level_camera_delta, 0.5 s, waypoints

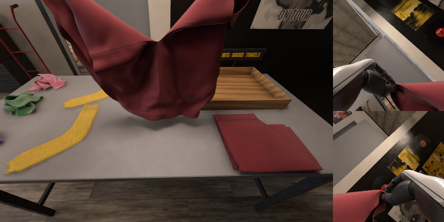R 168 -51 422, 0 71 71, 1 -71 71, 0, tips 19 42 124, 20 58 125, 5 48 125. L -283 -51 420, 0 71 70, 0 70 -71, 0, tips 16 -37 125, 22 -50 126, 5 -46 125. Base. Head 0 43. Camera 1277, 0 68 73, 100 0 0

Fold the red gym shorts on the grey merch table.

R500500500t501533483i500481492m500489493 L500500500t504466484i496524488m500511493 B500500500
